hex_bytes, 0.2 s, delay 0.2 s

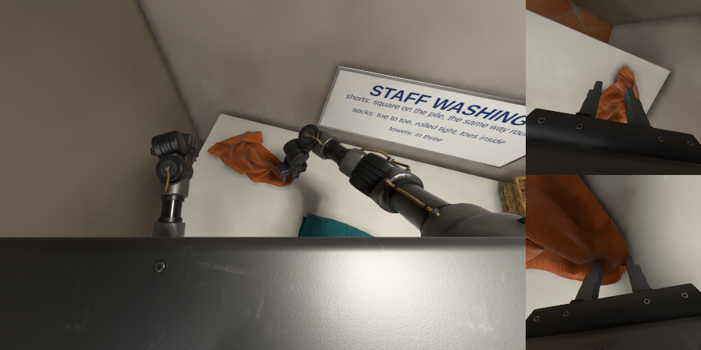R 115 801 396, -1 100 2, 96 0 29, 39. L -270 669 435, 0 90 44, 15 -43 89, 36. Base. Head 0 63. Camera 818, 0 89 45, 100 0 0

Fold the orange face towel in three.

800800800800800800B47800800800800800800AD5800800800800800
